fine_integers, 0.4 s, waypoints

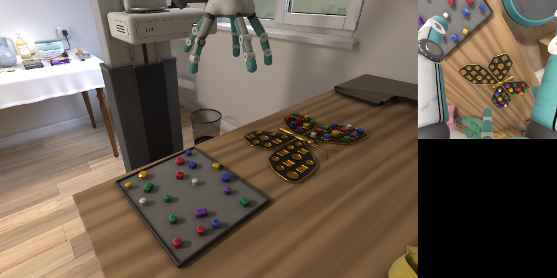R 498 -19 249, 0 0 -100, 0 100 0, 158, tips 0 -90 147, 111 -36 130, 53 73 147, -53 73 147, -111 -36 130. Camera 931 -385 385, -70 50 -52, 59 81 -2
49848,-1919,24938,2,-31394,26,15810,0,-8997,14665,11124,-3624,12986,5281,7275,14668,-5281,7275,14668,-11124,-3624,12986

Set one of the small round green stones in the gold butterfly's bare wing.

49764,-4338,24535,-1703,-31334,47,14918,0,-8098,14671,11242,-3673,12860,4758,6544,14673,-4758,6544,14673,-11242,-3673,12860
